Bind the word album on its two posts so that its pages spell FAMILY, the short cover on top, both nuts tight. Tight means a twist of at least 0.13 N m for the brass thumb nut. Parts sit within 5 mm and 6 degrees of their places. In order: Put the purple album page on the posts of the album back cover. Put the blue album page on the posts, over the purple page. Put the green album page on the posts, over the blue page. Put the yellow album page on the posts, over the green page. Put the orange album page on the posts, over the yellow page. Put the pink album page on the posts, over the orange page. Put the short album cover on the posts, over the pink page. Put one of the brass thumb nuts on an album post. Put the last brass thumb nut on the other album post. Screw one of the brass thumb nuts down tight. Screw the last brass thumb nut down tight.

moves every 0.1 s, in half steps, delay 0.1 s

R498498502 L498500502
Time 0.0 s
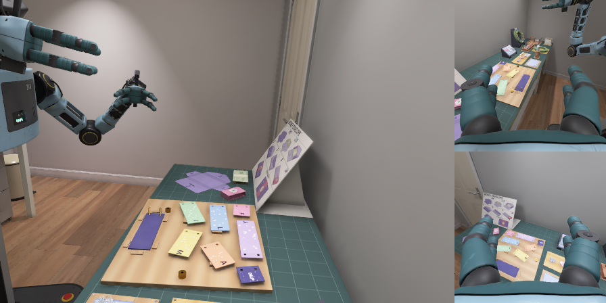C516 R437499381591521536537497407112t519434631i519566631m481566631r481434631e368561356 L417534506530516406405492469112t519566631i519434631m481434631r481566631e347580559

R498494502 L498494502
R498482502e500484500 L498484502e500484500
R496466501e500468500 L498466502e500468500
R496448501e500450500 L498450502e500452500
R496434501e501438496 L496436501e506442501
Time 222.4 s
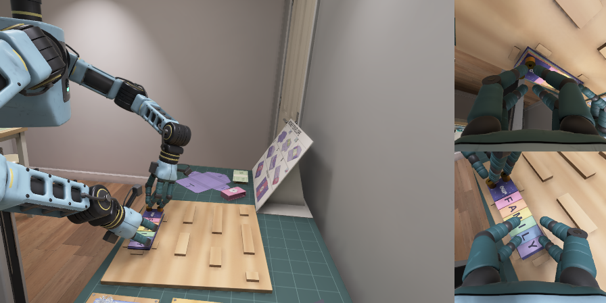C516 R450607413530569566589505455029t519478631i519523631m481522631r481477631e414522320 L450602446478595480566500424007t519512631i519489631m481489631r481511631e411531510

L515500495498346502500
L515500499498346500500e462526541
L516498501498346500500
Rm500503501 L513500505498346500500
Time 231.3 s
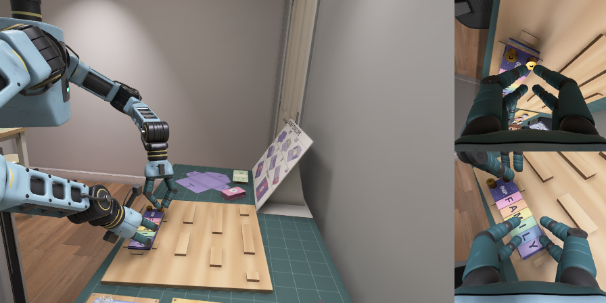C516 R450607413530569566589505455029t519478631i519523631m481524631r481477631e414523320 L455602445515595473587500549007t519512631i519489631m481489631r481511631e403535521

L500514500
hold
hold
hold
Rm500499500 Lt500496500i500504500m500505500r500495500
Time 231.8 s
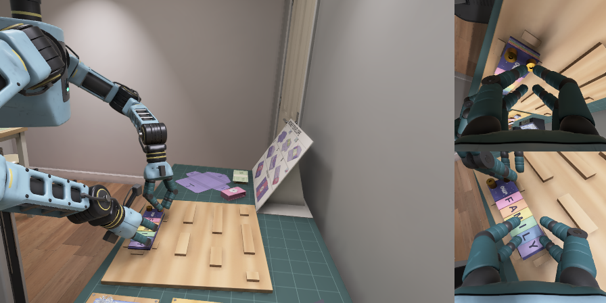C516 R450607413530569566589505455029t519478631i519523631m481524631r481477631e414523320 L455603445517595475584499555006t519511631i519489631m481489631r481511631e402536520

Rr500502499
Li500504500m500505500r500495500
L498508500t500496500i500505500m500505500r500496500
Rr500502500 Lt500495500i500506500
Rm500498501
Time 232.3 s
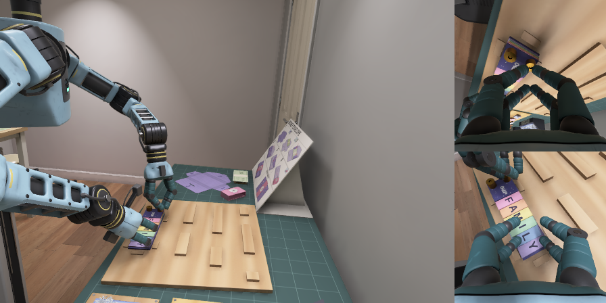C516 R450607413530569566589504455029t519478631i519523631m481523631r481477631e414523320 L455603445517595475584499555004t518510631i519490632m481493631r481507631e403536520

L498510500t500498500i500504499m500503499r500497499
Lt500491495i500516492m500515492r500485492
Lt500483490i500526484m500526484r500474484
Lt500478487i500532477m500532477r500467477
Rr500503500 L498510500498508502500i500532478r500468478
L496510499498522502500
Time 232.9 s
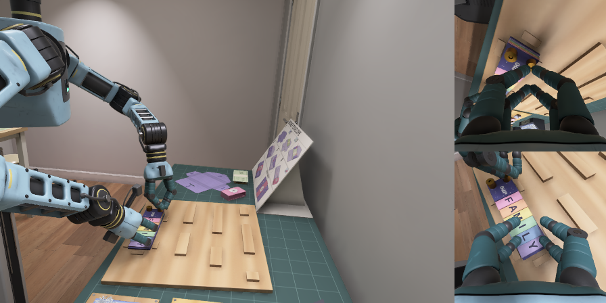C516 R451607413530569566589504455029t519478631i519523631m481523631r481477631e414523320 L455603445517595475584500555000t518509631i519493631m481495631r481505631e403536520

L494510499500548502500
Rm500498500 L491510496500580500500
L486510497500604500500
Rm500497500r500503500 L486510499498618500500
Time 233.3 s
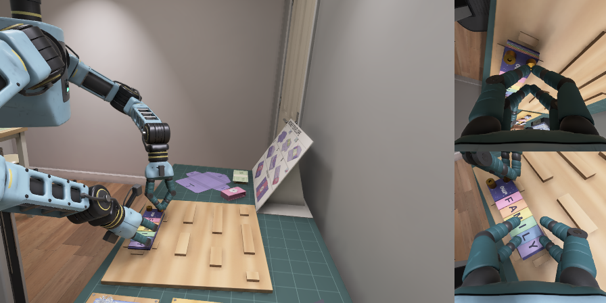C516 R450607413530569566589504455029t519478631i519523631m481523631r481477631e414523320 L454603445511595472593500536000t518509631i519493631m481495631r481505631e404535520

L485510501498624502500
L485510503498626502500
L485510503498620502500
L487510505498610502500
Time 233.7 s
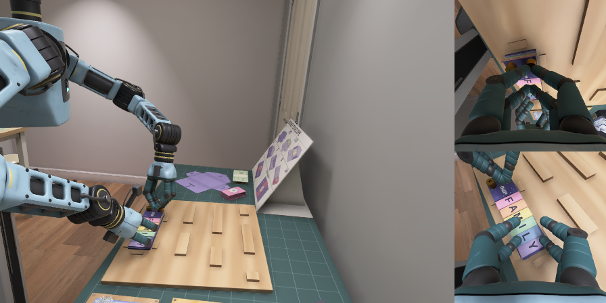C516 R450607413530569566589505455029t519478631i519523631m481523631r481477631e414523320 L452603445492595471596500471000t519509631i519493631m481495631r481505631e408532516

L489510504500590502500
L491510504500564502500
Rm500496500 L493510503500538502500
Rr500504500
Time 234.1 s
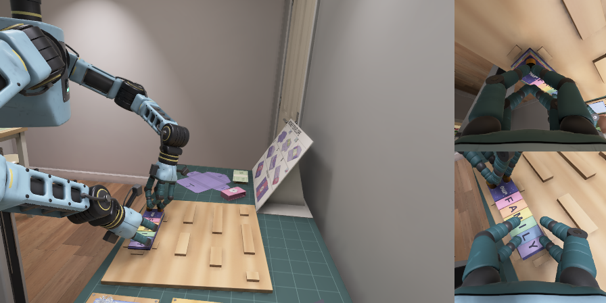C516 R450607413530569566589505455029t519478631i519523631m481523631r481477631e414523320 L450603446478596480568500427000t519509631i519492631m481495631r481505631e411530509

hold
hold
hold
L496510501497516503500
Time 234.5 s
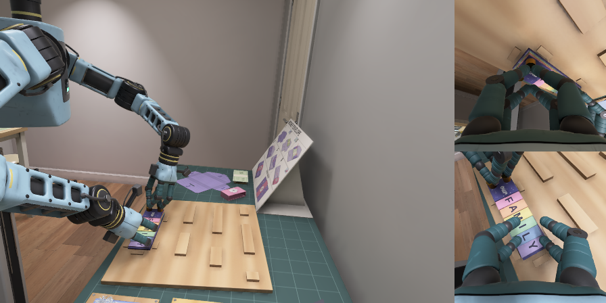C516 R450607413530569566589505455029t519478631i519523631m481523631r481477631e414523320 L450603446477596482562500422000t519509631i519492631m481495631r481505631e412530509

L493510503497534503500
L492510507497566503500
Rm500495500 L492510508500594502500
L494510511500614502500
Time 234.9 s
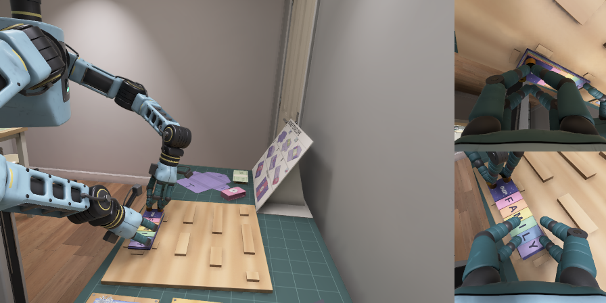C516 R450607413530569566589505455029t519478631i519523631m481523631r481477631e414523320 L450603447473595487544500410000t519509631i519492631m481495631r481505631e413529507

L495510513500622502500
L497510514499626504500
L499510514499624504500
L501510513499616504500
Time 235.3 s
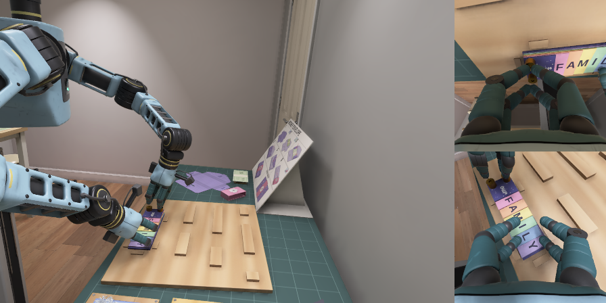C516 R450607413530569566589505455029t519478631i519523631m481523631r481477631e414523320 L449603449471596507480501402000t519509630i519492632m481495631r481505631e415527499

L502510511499604504500
Rm500495499 L500510508499578504500
L499510506500552502500
hold
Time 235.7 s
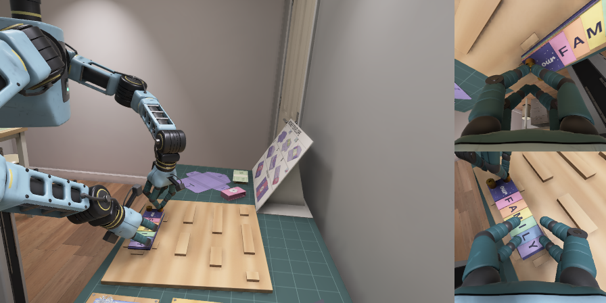C516 R450607413530569566589505455029t519478631i519523631m481523631r481477631e414523320 L450603451478595521433501426000t520508630i519492632m481495631r481505631e417524495

Rr500505499 L498510502
hold
Rm500494499 L498510502501504504500
hold
